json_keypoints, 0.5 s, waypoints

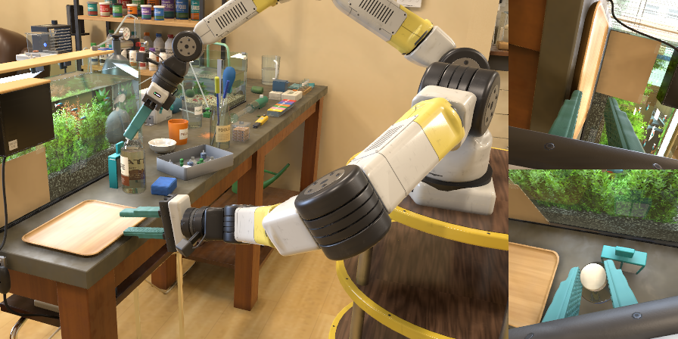R 833 62 912, 51 23 -83, 42 -91 0, 31. L 699 294 786, 98 0 -18, 18 0 98, 32. Camera 121 1179 1281, 30 -89 -33, -94 -33 4
{"right": {"points": [772.5, 34.3, 1011.2, 822.7, 85.1, 911.5, 843.9, 38.6, 911.6]}, "left": {"points": [580.9, 294.1, 806.9, 703.6, 294.1, 811.2, 694.5, 294.0, 760.4]}}

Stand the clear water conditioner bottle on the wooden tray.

{"right": {"points": [773.0, 37.8, 1019.9, 829.4, 74.7, 920.1, 837.9, 56.1, 920.1]}, "left": {"points": [574.0, 295.6, 809.6, 696.9, 295.6, 815.3, 687.3, 295.4, 761.5]}}
